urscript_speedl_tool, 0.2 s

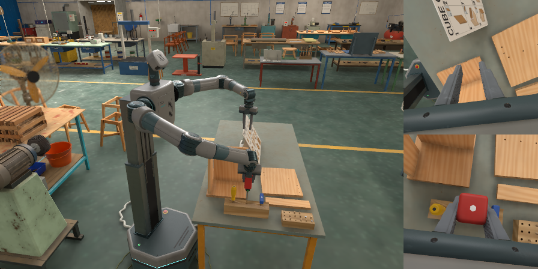R 268 980 1384, 8 87 49, 98 0 -17, 42. L 328 867 1892, 0 100 0, 91 0 -41, 36. Base. Camera 1220, -1 44 90, 100 1 0

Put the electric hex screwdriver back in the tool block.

speedl(in_tool([-0.002, 0.000, 0.001, 0.00, 0.00, 0.00]), a=5) # right
rq_move(192) # right
speedl(in_tool([0.000, 0.000, 0.000, 0.00, 0.00, 0.00]), a=5) # left
rq_move(183) # left
set_base([0.000, 0.000, 0.00])
